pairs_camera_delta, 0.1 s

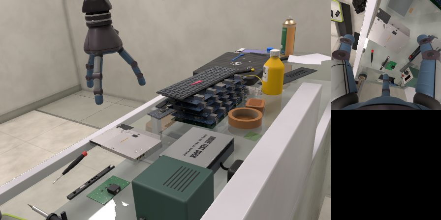R -138 -58 754, 9 92 39, 78 18 -61, 142, tips 0 -82 147, 71 41 147, -71 41 147. Camera 400, -7 -91 -40

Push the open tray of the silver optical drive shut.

position x=+2 y=+25 z=+11 rotation rx=-0.1 ry=+0.0 rz=-0.1
